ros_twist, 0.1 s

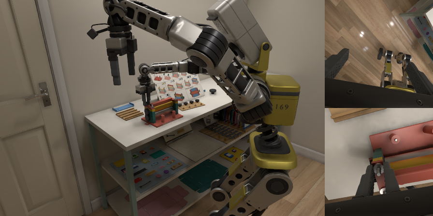R 592 -250 122, 1 0 -100, -59 -81 0, 18. L 458 317 442, 0 0 -100, 0 -100 0, 110. Base. Camera 157 985 622, 24 -89 -38, -97 -25 -5

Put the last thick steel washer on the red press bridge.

right_twist: {linear: {x: 0.000, y: 0.001, z: -0.003}, angular: {x: 0.00, y: 0.00, z: 0.00}}
right_gripper: {position: 0.031}
left_twist: {linear: {x: 0.000, y: 0.000, z: 0.000}, angular: {x: 0.00, y: 0.00, z: 0.00}}
left_gripper: {position: 0.110}
cmd_vel: {linear: {x: 0.000, y: 0.000}, angular: {z: 0.00}}
